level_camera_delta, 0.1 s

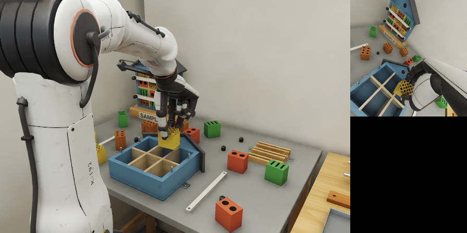R -24 405 845, -6 99 -11, 43 12 90, 36, tips 21 36 176, 33 93 178, 9 92 178, -15 60 80, -31 60 72. Base. Camera 1384, -1 39 92, 100 2 0

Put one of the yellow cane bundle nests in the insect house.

R471510517500516500485t501515497i499493498m500492497r500500500l501500500 B500500500
